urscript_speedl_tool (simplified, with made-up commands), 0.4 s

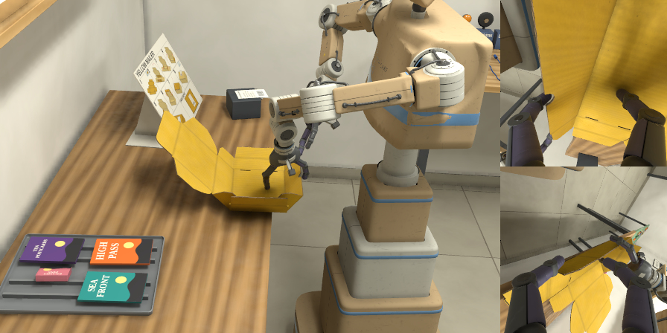R 207 989 1893, -31 61 -73, 23 -69 -68, 60, tips 0 -39 146, 0 38 146. L 142 1018 1731, 10 94 34, -95 19 -23, 102, tips 0 59 146, 0 -60 147. Base. Camera 1048, 2 49 87, 100 -3 0

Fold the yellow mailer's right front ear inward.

right: speedl(in_tool([-0.107, 0.016, 0.061, 0.00, 0.00, 0.00]), a=5)
right: rq_move(133)
right: set_thumb([0.000, 0.000, 0.000])
right: set_index([0.000, 0.000, 0.000])
left: speedl(in_tool([0.000, 0.000, 0.000, 0.00, 0.00, 0.00]), a=5)
left: rq_move(51)
left: set_thumb([0.000, 0.000, 0.000])
left: set_index([0.000, 0.000, 0.000])
set_base([0.000, 0.000, 0.000])
